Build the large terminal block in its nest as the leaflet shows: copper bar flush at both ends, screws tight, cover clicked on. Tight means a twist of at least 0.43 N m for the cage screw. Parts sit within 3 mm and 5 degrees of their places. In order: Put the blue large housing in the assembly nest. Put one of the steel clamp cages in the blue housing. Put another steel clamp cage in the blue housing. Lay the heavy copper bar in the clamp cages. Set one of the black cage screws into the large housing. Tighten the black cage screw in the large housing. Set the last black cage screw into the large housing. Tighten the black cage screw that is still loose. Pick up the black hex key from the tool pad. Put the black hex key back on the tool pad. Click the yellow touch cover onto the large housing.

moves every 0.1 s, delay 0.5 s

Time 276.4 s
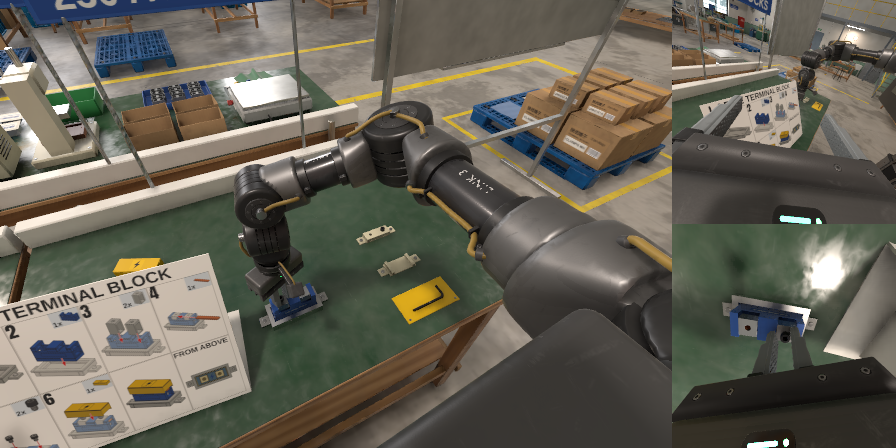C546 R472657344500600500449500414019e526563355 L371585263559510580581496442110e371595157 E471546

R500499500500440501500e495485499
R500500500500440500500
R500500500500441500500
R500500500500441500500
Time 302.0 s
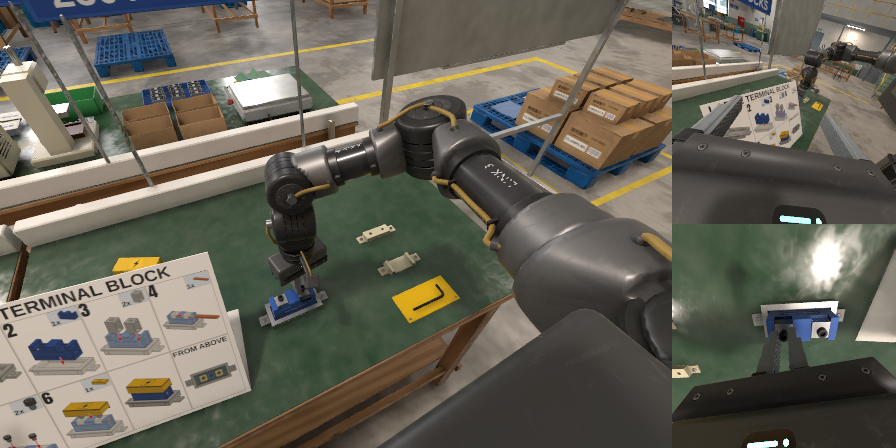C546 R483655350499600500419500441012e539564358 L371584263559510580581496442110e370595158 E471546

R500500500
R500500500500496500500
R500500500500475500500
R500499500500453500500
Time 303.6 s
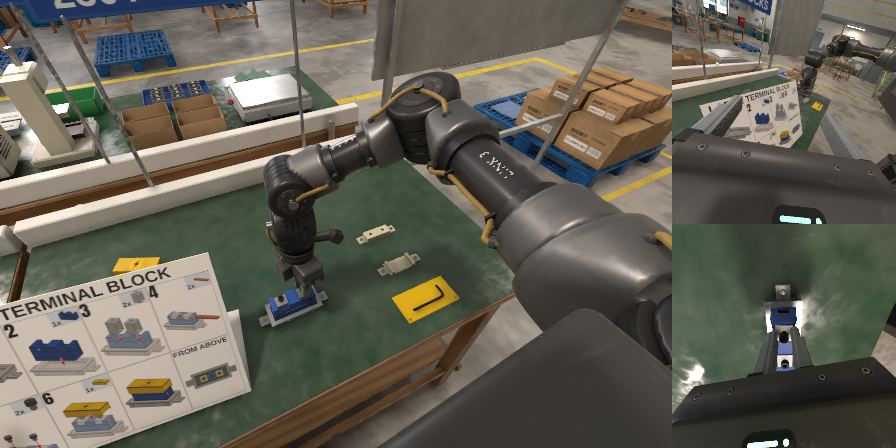C546 R483655349500600500576500435019e534554357 L371584262559510580581496442110e370595157 E471546

R500499500500441500500e499495500
R501500500500440500500
R501500500500440500500e502500501
R500500500499440500500
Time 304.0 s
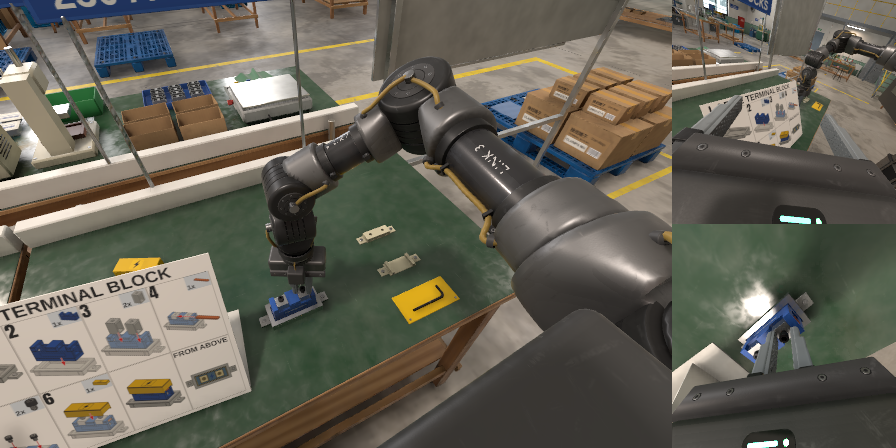C546 R483655349501600500598499520019e531549356 L371584262559510580581496442110e370595157 E471546

R500500500499441500500e503503501
R500500500500441501500
R500500500500441501500e503500501
R500499500500440500500e500499500
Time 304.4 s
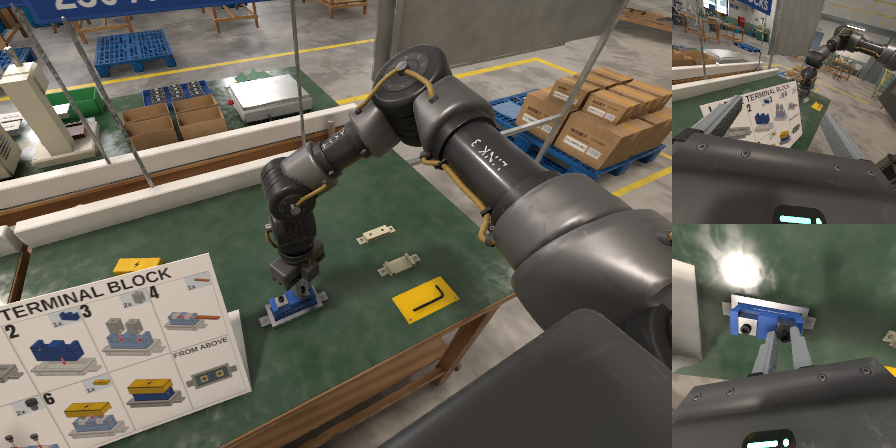C546 R483656349501600501546499589019e530548356 L371585262559510580581496442110e370595157 E471546

R500500500500440500500e500502500
R500500500500443500481
R500500500500465500500
R500500500500487500500
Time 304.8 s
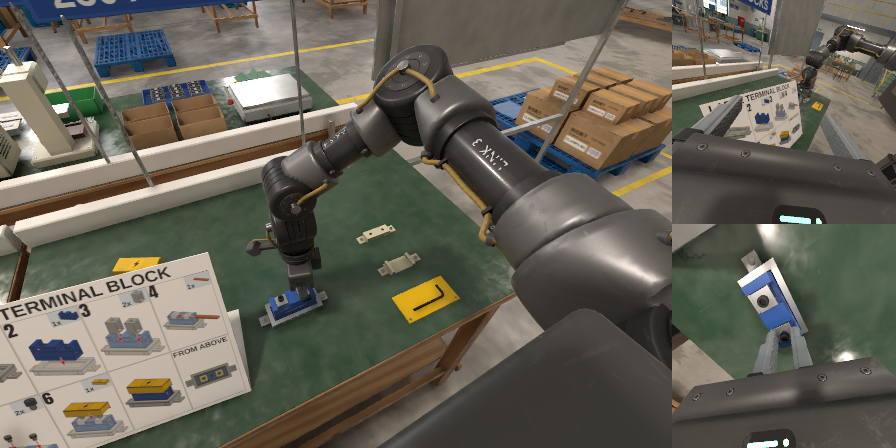C546 R483655349500600500460500592019e531547356 L371584262559510580581496442110e370595157 E471546

hold
R501500500500504500500
R501500500500525500500
R500500500500548500500
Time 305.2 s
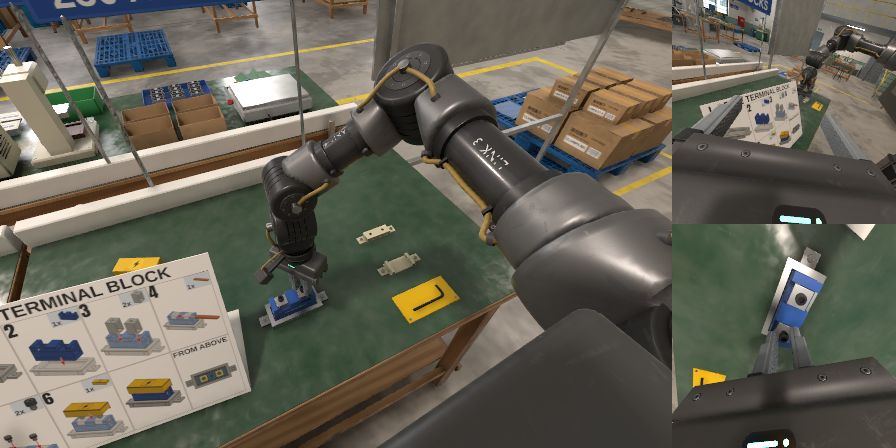C546 R483655349500600500405500532016e530546356 L371584262559510580581496442110e370595157 E471546

R500500500500558500500
R500500500500559500500
R500500500500560500500
R500500500500560500500
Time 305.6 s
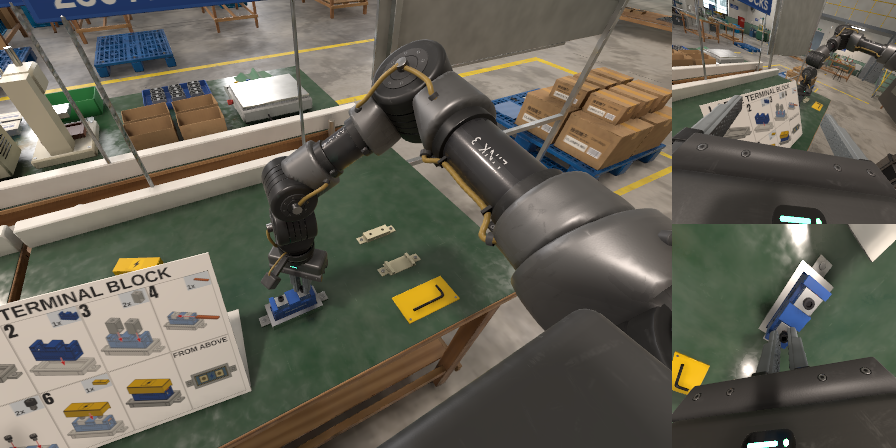C546 R483655349500600500406500534012e531547356 L371584262559510580581496442110e370595157 E471546

R500500500500559500500e505510501
R500500500500559500500
R500500500500560500500
R500500500500560500500
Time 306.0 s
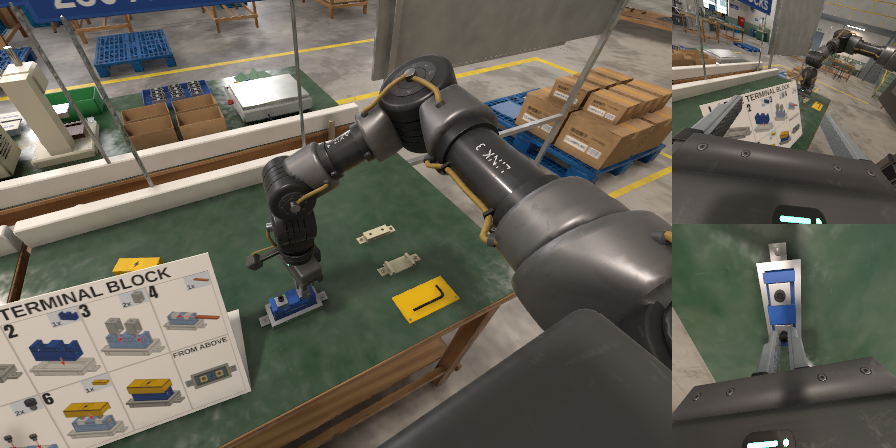C546 R483655349500600500464500593012e534553357 L371584262559510580581496442110e370595157 E471546

R500500500500559500500
R500500500500559500500e503508500
R500500499500560500500e500500500
R500500499500560500500e500499500
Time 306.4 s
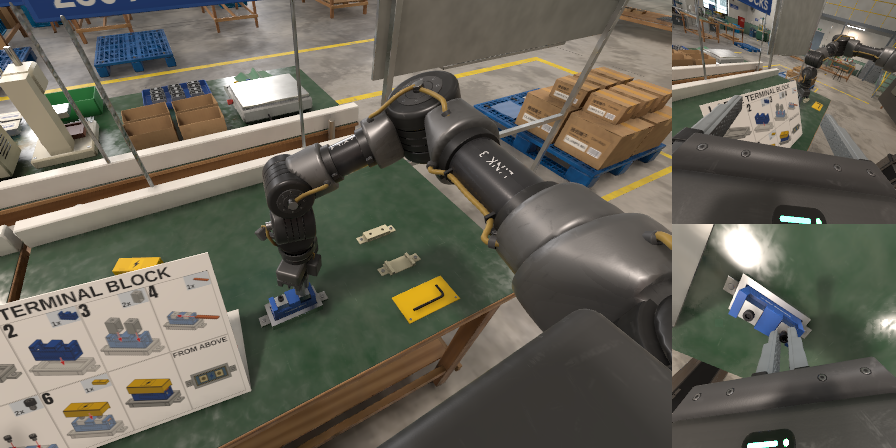C546 R483655349500600500551500586012e536558358 L371584262559510580581496442110e370595157 E471546

R500500500500560500500e500500500
R500500500500559500500e500499500
R500500500500559500500
R500500500500560500500e499500500
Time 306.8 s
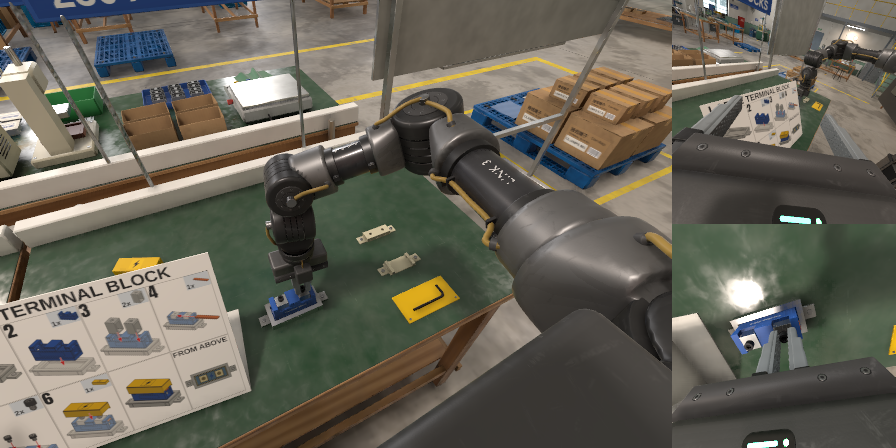C546 R483655349500600500599500515012e537561358 L371584262559510580581496442110e370595157 E471546

R500500500500559500500
R500500500500560500500e500501500
R500500500500560500500e499498500
R500500500500559500500
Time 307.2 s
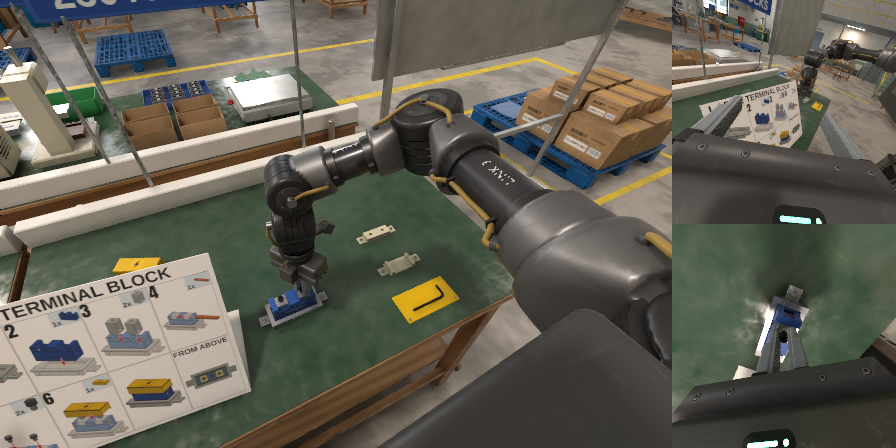C546 R483656349500600500573500432012e538562358 L371585263559510580581496442110e370595157 E471546

R500500500500559500500e503505500
R500500500500556500500e499499500
R500500500500535500500
hold
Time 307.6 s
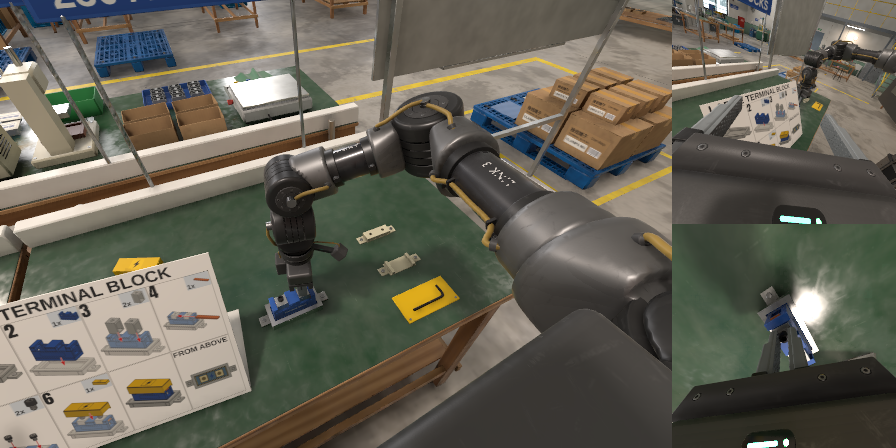C546 R483656349500600500492500400012e538562358 L371584262559510580581496442110e370595157 E471546

hold
hold
R501500500500500500510
R501500500500500500507
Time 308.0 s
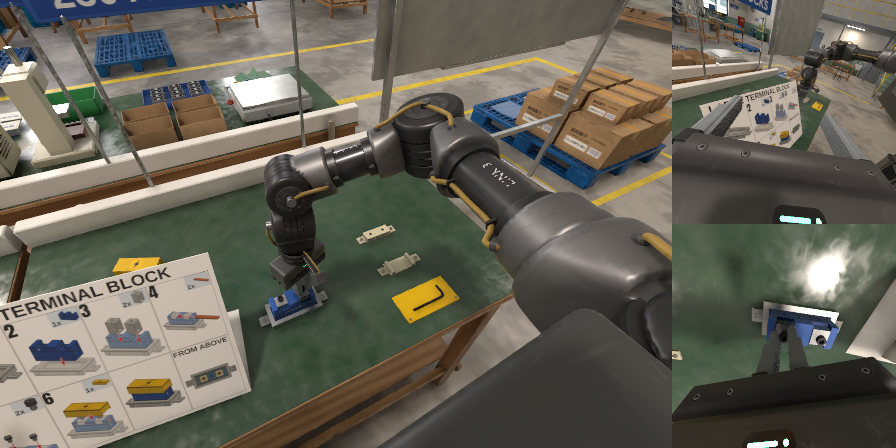C546 R483656349500600500422500438012e538563358 L371584262559510580581496442110e370595157 E471546

hold
R500500500
R500500500500487500500e497495500
R500500500500463500500
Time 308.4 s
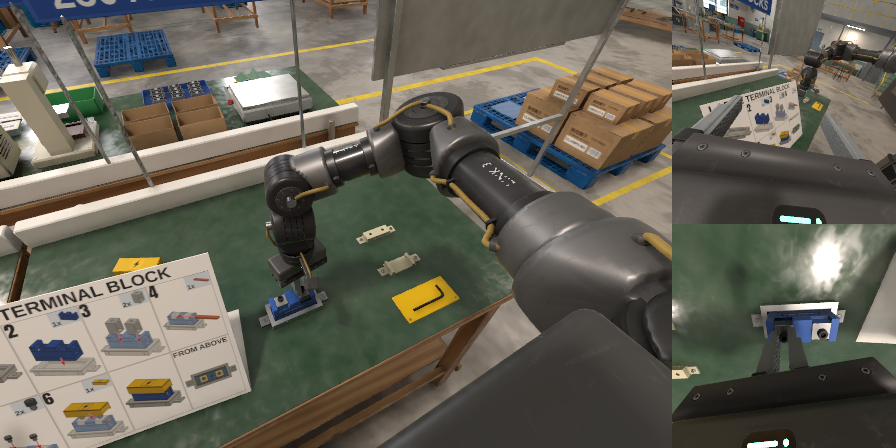C546 R483656349500600500419500441012e538563358 L371584262559510580581496442110e370595157 E471546

R500499500500446500500
R500499500500441500500e495489500
R500500500500441500500
R500500500500441500500e495486499 Le501501500
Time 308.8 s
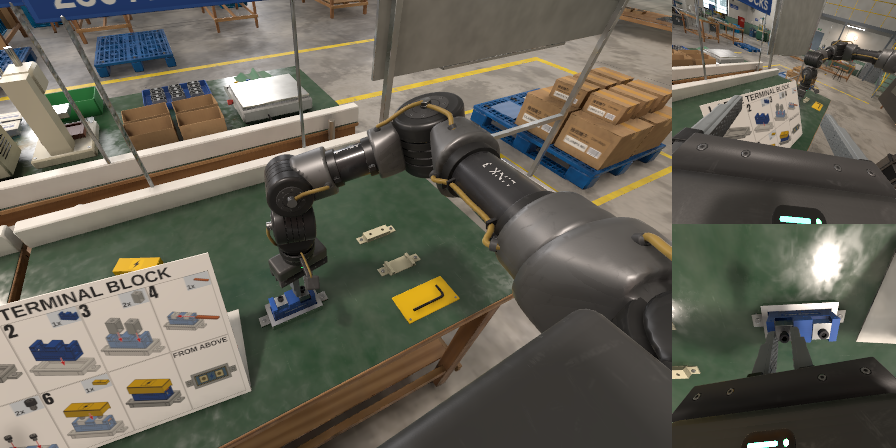C546 R483656349500600500424500435019e538562358 L371584262559510580581496442110e370595157 E471546

R500499500500441501500
R500500500500441500500
R501500500500440500500e493487498 Le501500500
R500500500500439500500
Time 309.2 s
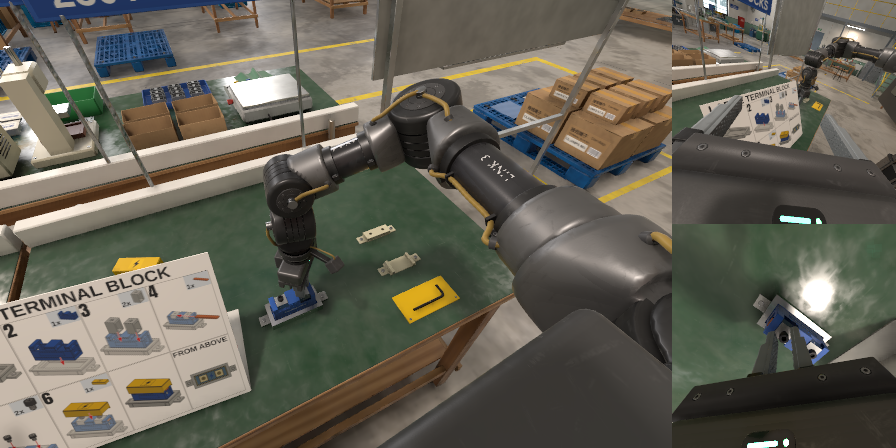C546 R483655349500600500498500400019e536557358 L371584262559510580581496442110e370595157 E471546

R500499500500441500500
R501500500500440500500
R500500500500440500500e497495499
R500500500500441500500
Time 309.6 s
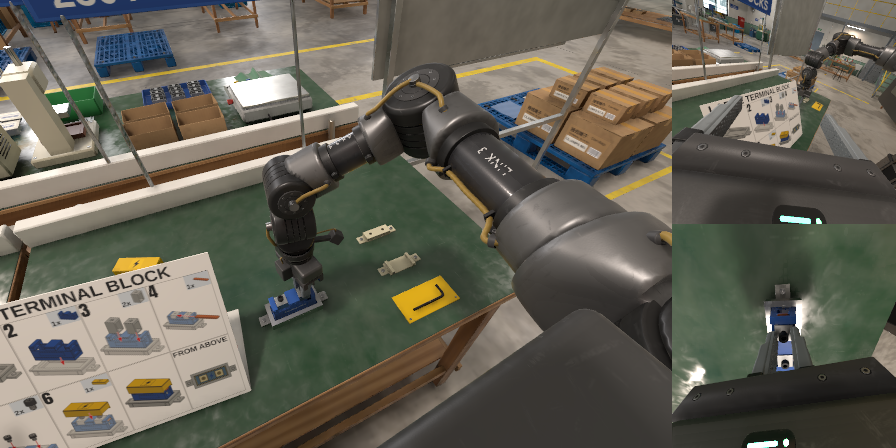C546 R483656349500600500577500436019e533552357 L371584262559510580581496442110e370595158 E471546

R500500500500440500500e499498500
R500499500500440500500
R500500500500440500500e502502501
R500500500500441500500
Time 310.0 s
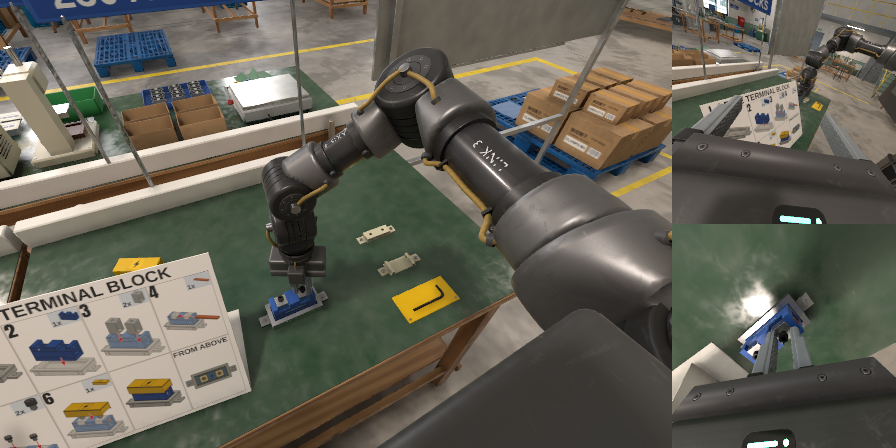C546 R483655349500600500598500519019e531548356 L371584263559510580581496442110e370595158 E471546

R501500501499441500500e503502501
R500500500499440500500
R500500500500440501500e503501501
R500499500500441501500
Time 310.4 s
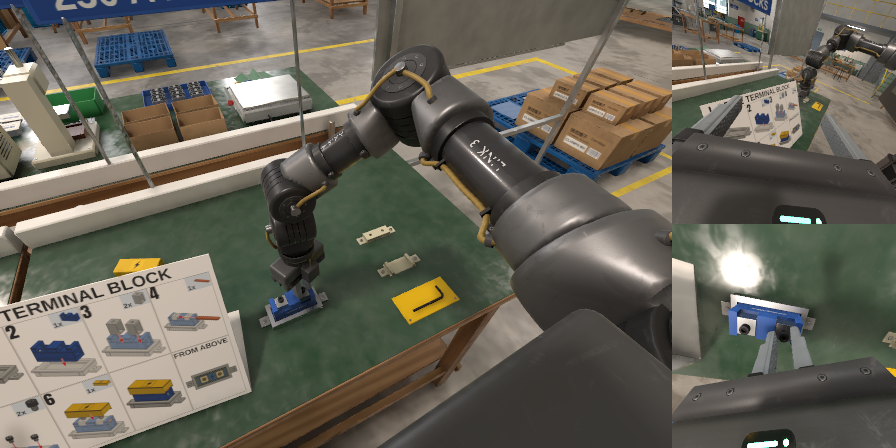C546 R483656349501600500546499589019e530548356 L371585262559510580581496442110e371595158 E471546

R501500500500441500500e501503500
R500500500500440500500 Le500498499
R500500500500454500481
R499499500500477500500
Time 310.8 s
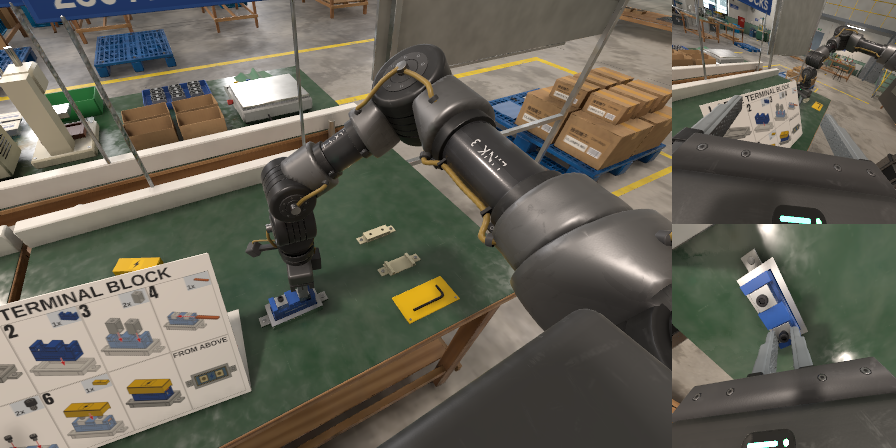C546 R483656349500600500459500591019e530548356 L371584262559510580581496442110e370595158 E471546

hold
hold
hold
hold
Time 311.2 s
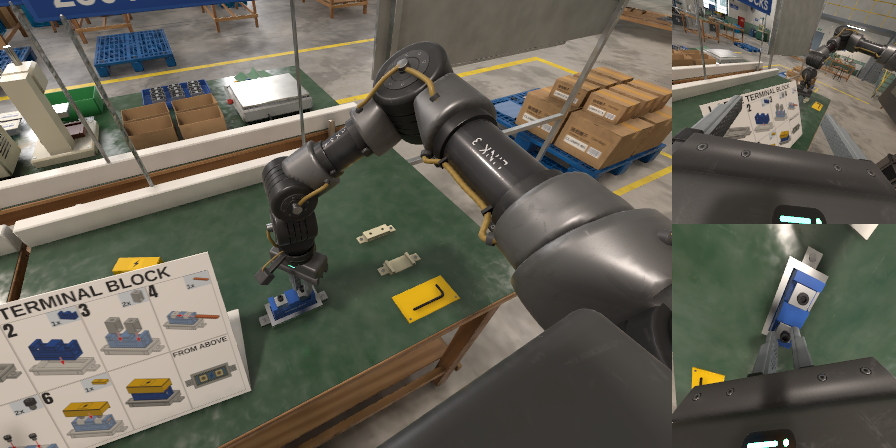C546 R483656349500600500406500533019e530546356 L371584262559510580581496441110e370595157 E471546

hold
hold
R501500500500513500500
R501500500500537500500
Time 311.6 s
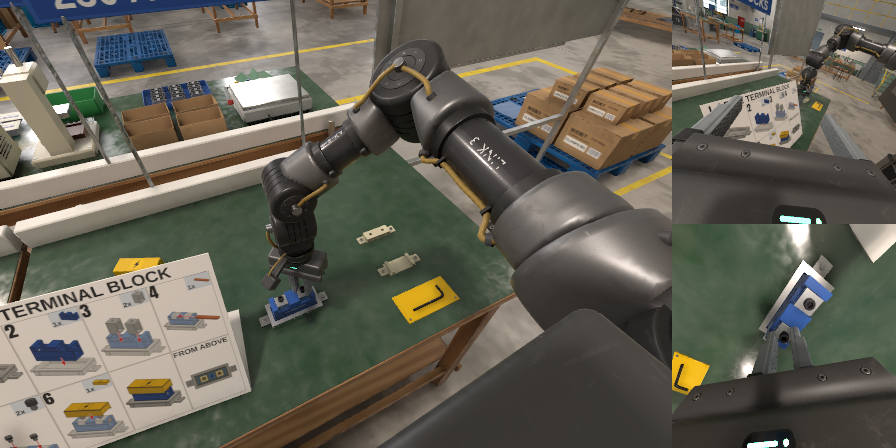C546 R483656349500600500404500528012e529546356 L371585262559510580581496442110e370595157 E471546

R501500500500554500500
R500500500500560500500
R500500500500559500500
R500500500500559500500
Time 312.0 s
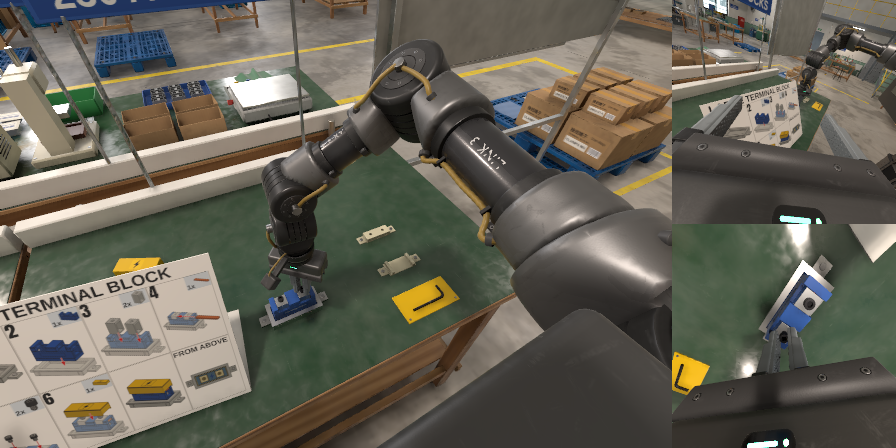C546 R483656349500600500406500535012e530547356 L371585263559510580581496442110e371595157 E471546

R500500500500560500500
R500500500500559500500
R500500500500559500500e502509501
R500500500500559500500
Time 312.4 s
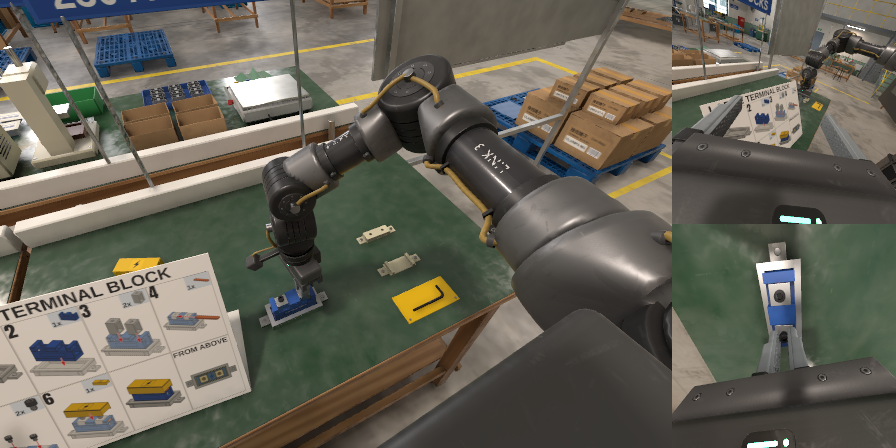C546 R483656349500600500464500593012e533552357 L371585262559510580581496442110e370595157 E471546

R500500500500560500500
R500500500500559500500
R500500500500560500500
R500500500500559499500e498502499
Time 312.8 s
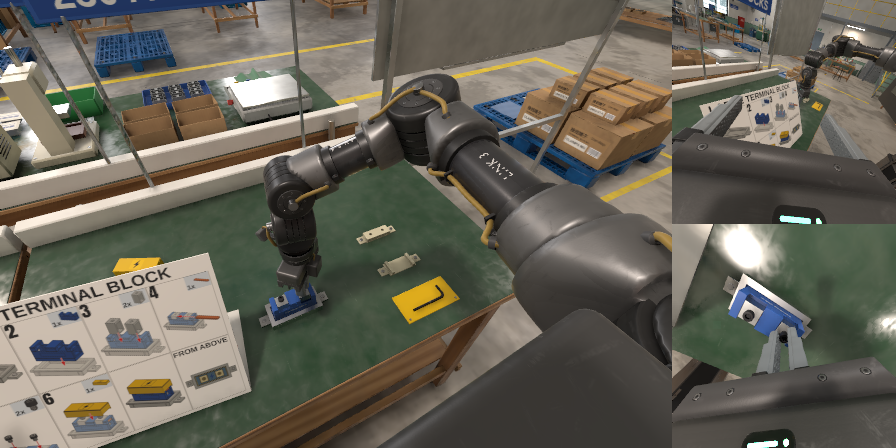C546 R483655349500600500550500586012e536557358 L371584262559510580581496442110e370595157 E471546

R500500500500560499500e497499499
R500500500500560500500e499496500
R500500499500559500500e500498500
R500500499500560500500
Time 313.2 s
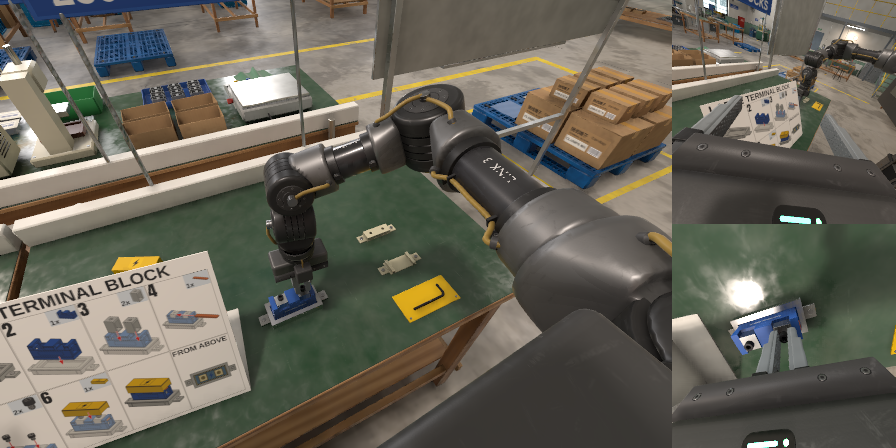C546 R483655349500600500599500515012e538562358 L371583262559510580581496442110e370595157 E471546

R500500500500559500500e500501500
R500500500500560500500e500499500
R500500500500559500500e499498500
R500500500500560500500e501500500
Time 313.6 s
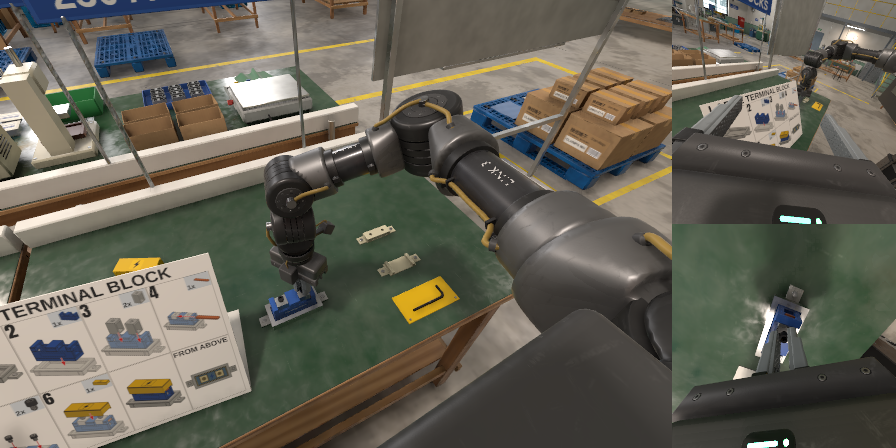C546 R483656349500600500573500432012e537562358 L371585263559510580581496442110e370595157 E471546

R500500500500560500500
R500500500500560500500e504508500
R500500500500546500500
R500500500500523500500
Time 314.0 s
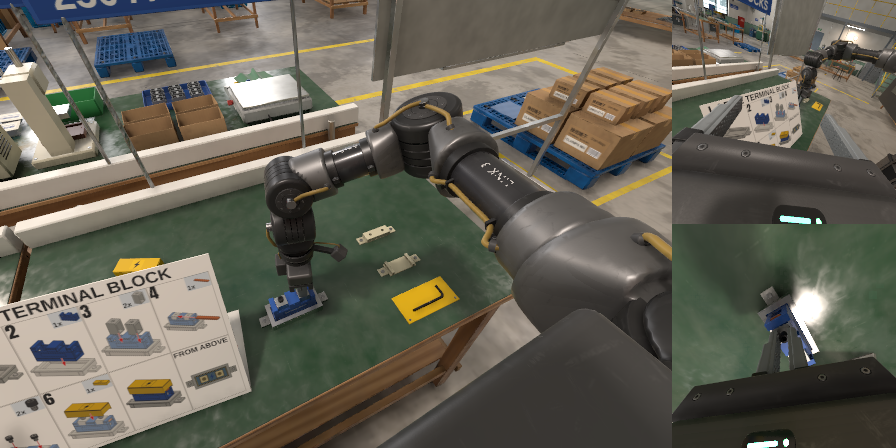C546 R483657349500600500493500400012e537563358 L371585263559510580581496442110e371595157 E471546

hold
hold
R500500500500500500510
R500500500500500500507
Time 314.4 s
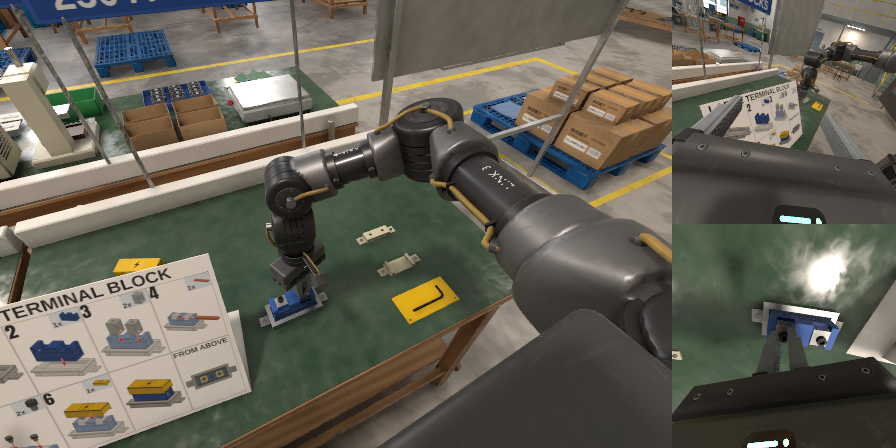C546 R483656349500600500422500437012e538565358 L371585262559510580581496442110e370595157 E471546

hold
hold
R501500500500496500500
R501500500500475500500
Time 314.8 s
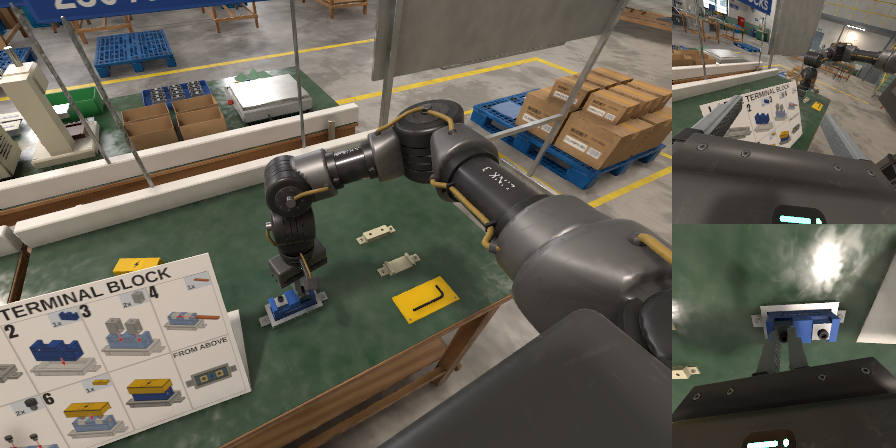C546 R483656349500600500419500441016e538565358 L371585262559510580581496442110e370595157 E471546

R500500500500453501500
R500500500500442501500e497487501
R500499500500440500500
R500499500500440500500
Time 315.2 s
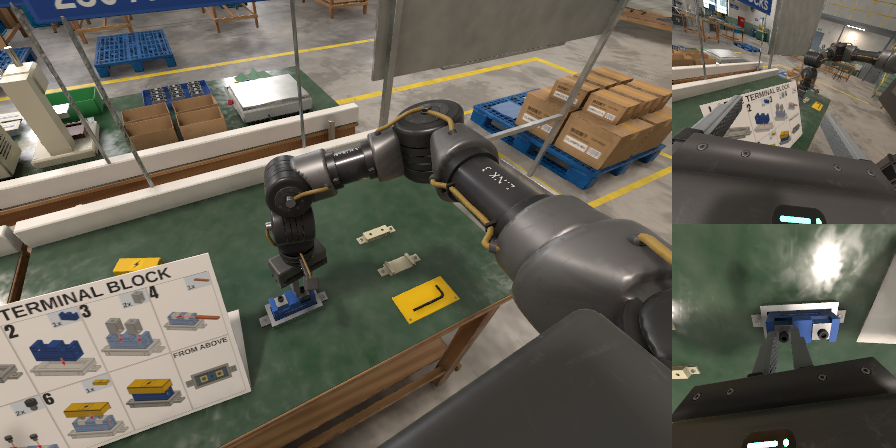C546 R483656349500600500419500441019e538565358 L371585262559510580581496442110e370595157 E471546

R500500500500440500500
R500500500500440500500e494486499
R501500500500441500500
R501499500500441500500
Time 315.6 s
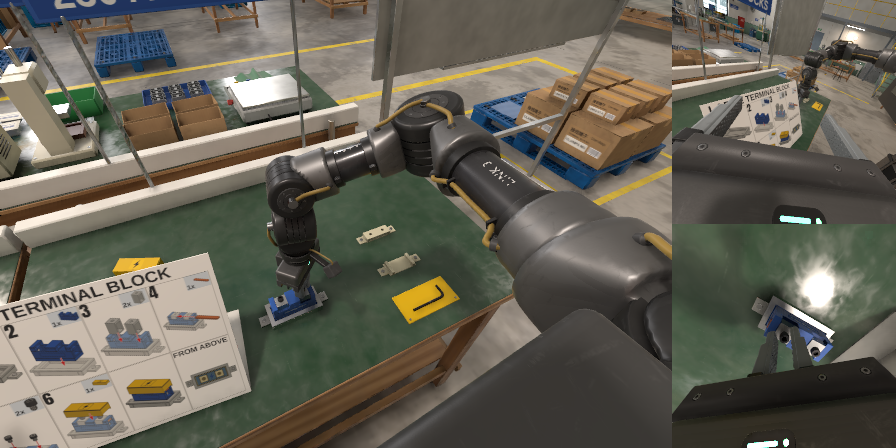C546 R483656349500600500486500401019e537561358 L371584262559510580581496442110e370595157 E471546

R500500500500441500500
R500500500500440500500e493488499
R500500500500441500500
R500499500500441501500e494485498
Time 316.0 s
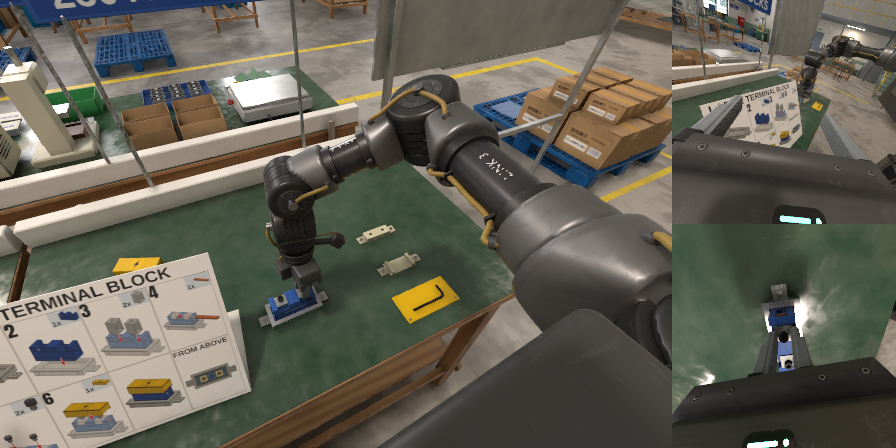C546 R483656349500600500569500428019e535556357 L371584262559510580581496442110e370595157 E471546

R501500500500441501500
R501499500500440500500e497495499
R500499500500441500500e500501500
R500500501500441500500e500502500
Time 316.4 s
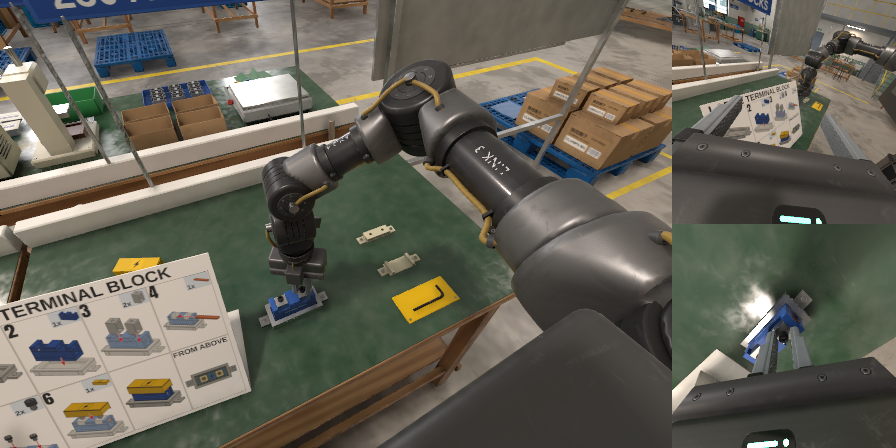C546 R483656349501600500600499508019e532551357 L371584262559510580581496442110e370595157 E471546

R501501500500441500500
R500500500500441500500e500501500
R500500500500440500500
R500500500500440501500e501501500
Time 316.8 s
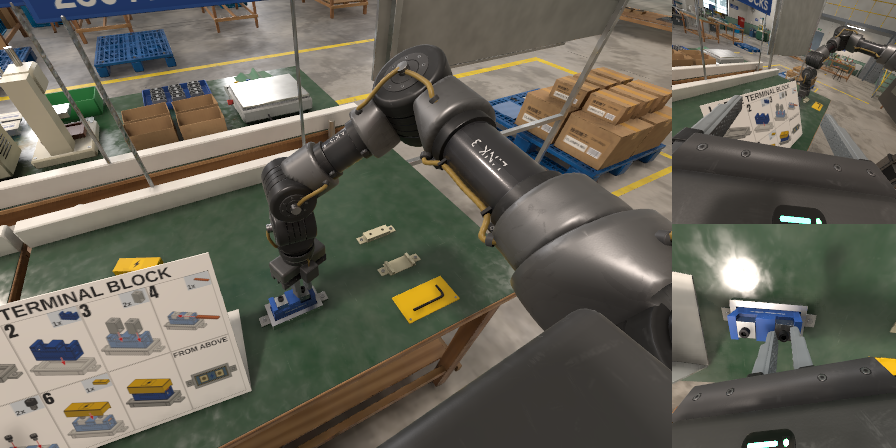C546 R483656349500600500564500577019e530548356 L371585263559510580581496442110e370595158 E471546

R500500500500440500500e502500501
R500500500500441500500e502501501
R500500500500445500481
R500500500500465500500
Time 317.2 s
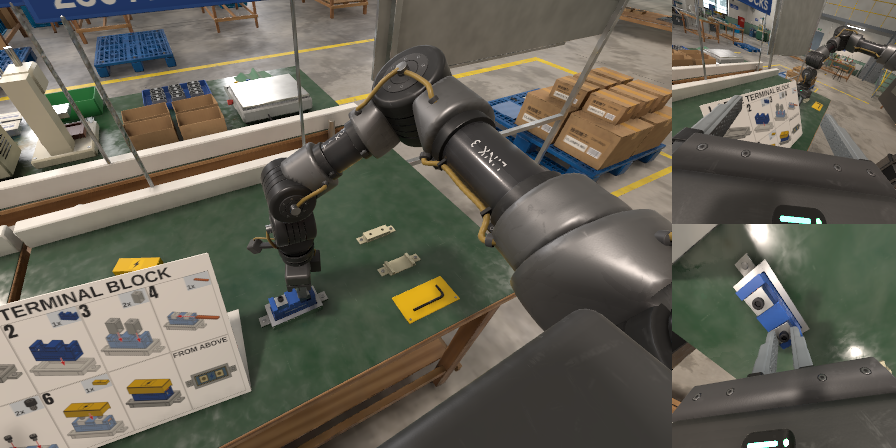C546 R483656349501600500470500596019e530548356 L371584263559510580581496442110e370595157 E471546

hold
hold
R500499500500504500500
R500499500500525500500
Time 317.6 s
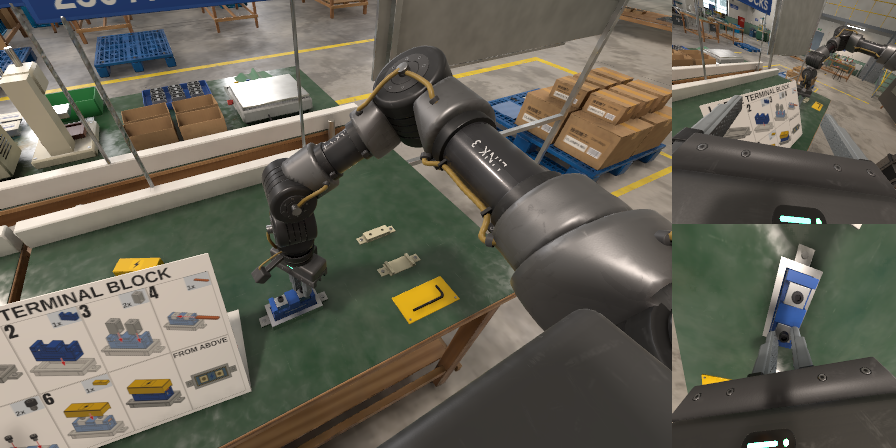C546 R483656349500600501408500539018e530548356 L371585262559510580581496442110e370595157 E471546

R501500500500547500500
R500500500500558500500
R500500500500560500500
R500500500500559500500
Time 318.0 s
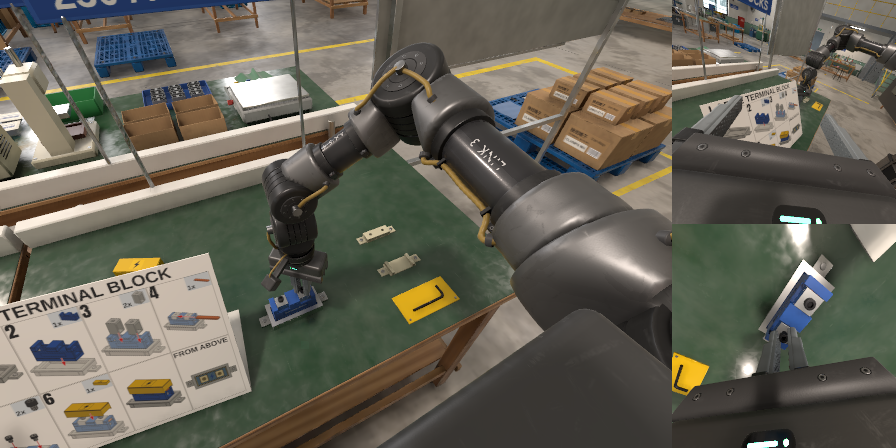C546 R483656349500600501405500530012e530547356 L371585262559510580581496442110e370595157 E471546

R500500500500560500500
R500500500500560500500e505509501
R500500500500560500500
R500500500501560500500
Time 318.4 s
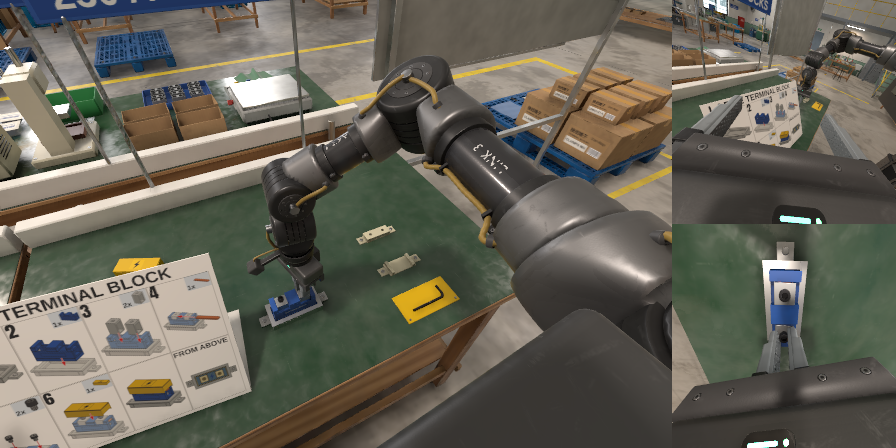C546 R483656349501600500454500589012e533552357 L371585262559510580581496442110e370595157 E471546

R500500500501560500500
R501500500500559500500
R501500500500559500500
R500500500500559500500e501502500
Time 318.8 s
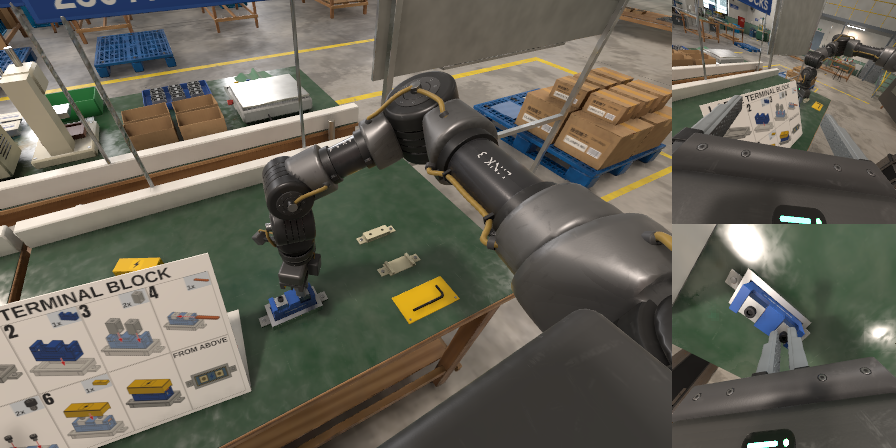C546 R483656349500600500540500592012e535557358 L371584262559510580581496442110e370595157 E471546

R500500500500560500500e498497500
R500500500500560500500e499498500
R500500500500559500500e499500500
R500500500500559500500
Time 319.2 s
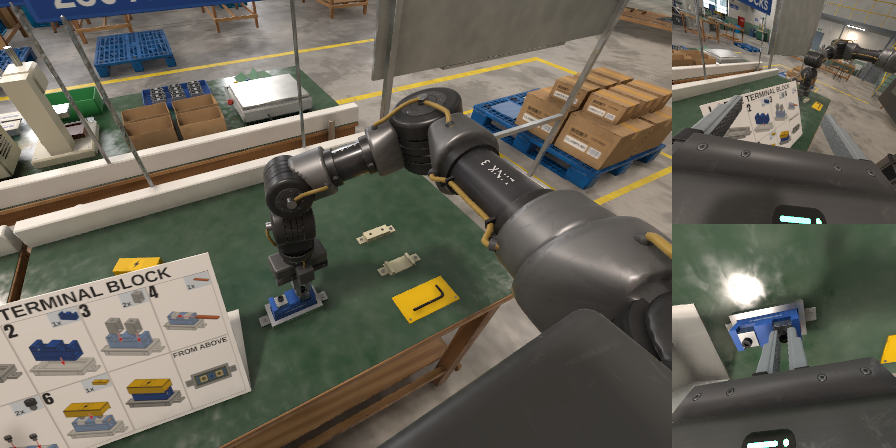C546 R483656349500600500597500526012e538563358 L371584262559510580581496442110e370595157 E471546

R500499500500559500500e499500500
R500499500500559500500e499498500
R500499499500559500500e499498500
R500500499500559500500e500499500
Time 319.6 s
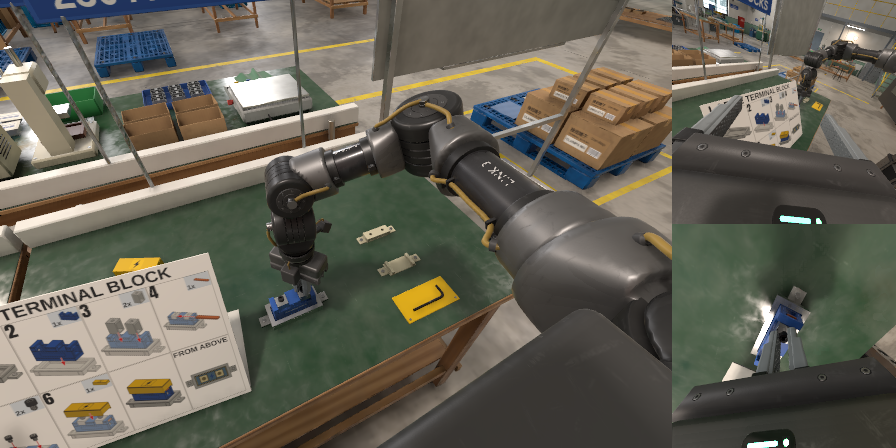C546 R483656350500600500580500440012e538562358 L371584263559510580581496442110e370595157 E471546

R500500500499559500500
R500500500499561500500e501501500
R500500500500556500500e499499500
R500500500501535500500
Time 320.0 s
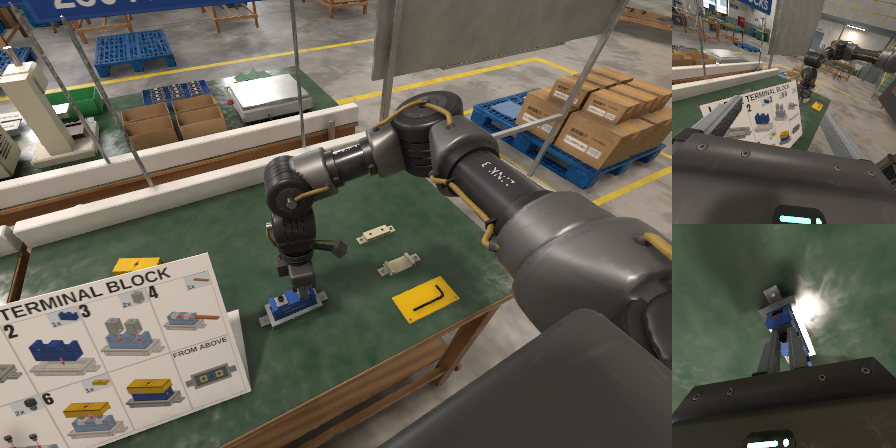C546 R483656349500600500504500400012e538562358 L371584262559510580581496442110e370595157 E471546

R500500500500513500500
hold
hold
R500499500500500500510
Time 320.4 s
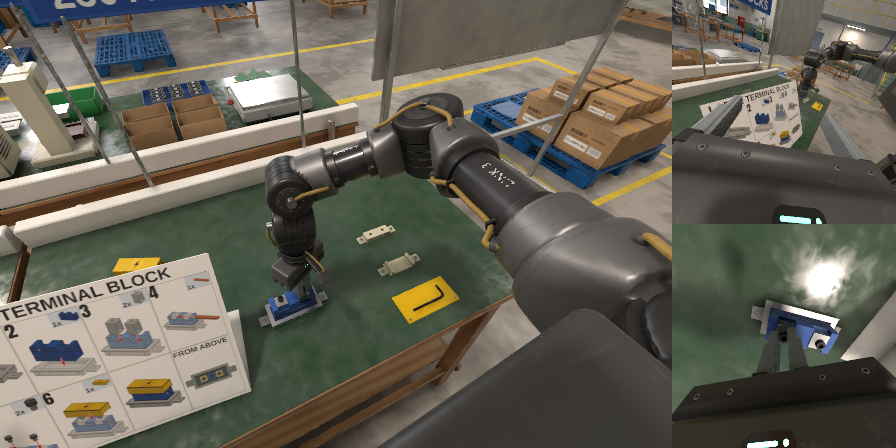C546 R483656349500600500426500432012e537563358 L371584262559510580581496442110e370595157 E471546

R500499500500500500507
hold
hold
R501500500500496500500
R501500500500475500500
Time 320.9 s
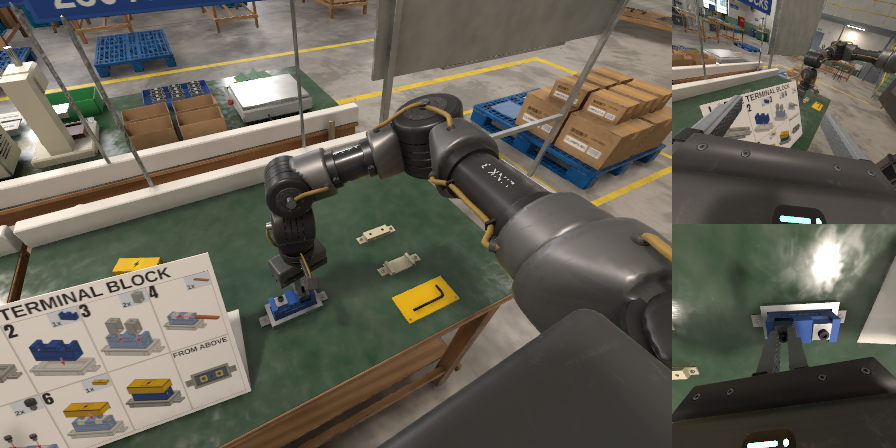C546 R483656349500600500419500441012e538563358 L371584262559510580581496442110e370595157 E471546

R500500500500453501500e496490500
R500500499500443501500
R500500500500440500500
R501501500500440500500e493489500
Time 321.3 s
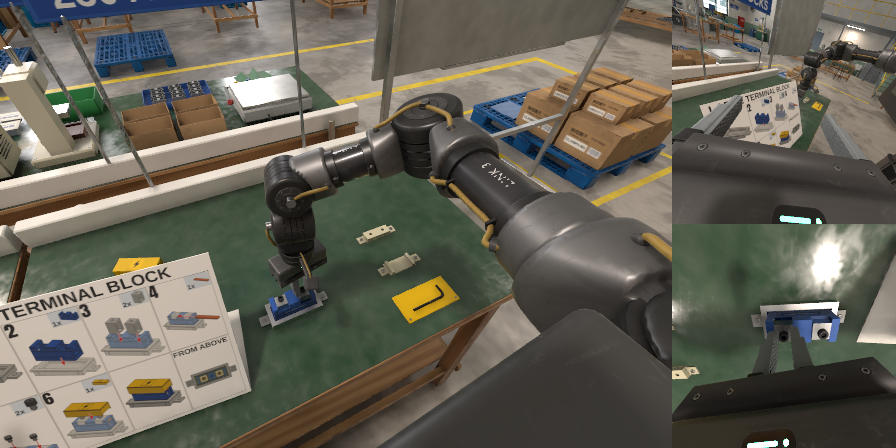C546 R483656349500600500419500441019e538563358 L371584263559510580581496442110e370595157 E471546

R500499500500440500500
R500499500500440500500
R500499500500441500500e493486499 Le500499500
R501500500500441500500
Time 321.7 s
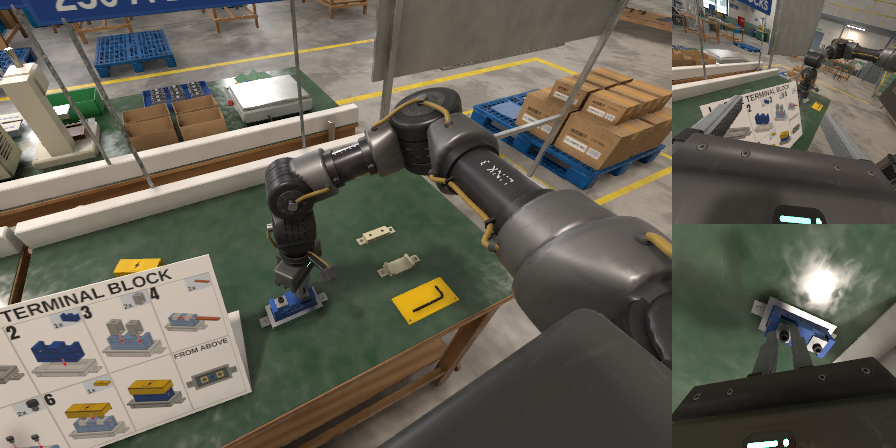C546 R483657349499600500465500406019e537561358 L371585262559510580581496441110e371595157 E471546

R500500500500440501500
R500500500500440501500e492487497
R501500500500440500500e494491498
R500499500500440500500
